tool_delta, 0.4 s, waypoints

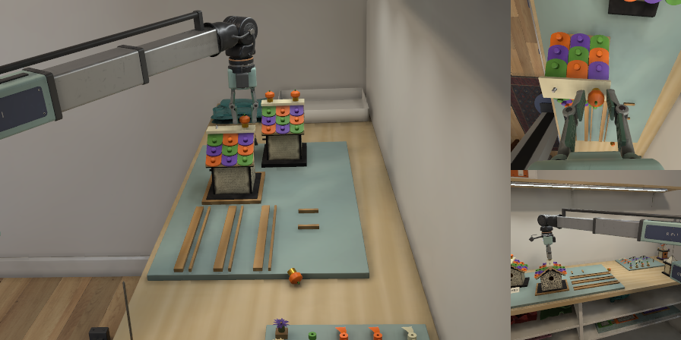R -55 510 1702, 0 100 0, 100 0 3, 36. Base. Camera 730, -2 36 93, 100 5 0

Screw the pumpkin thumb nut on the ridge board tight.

R500500500500500380500
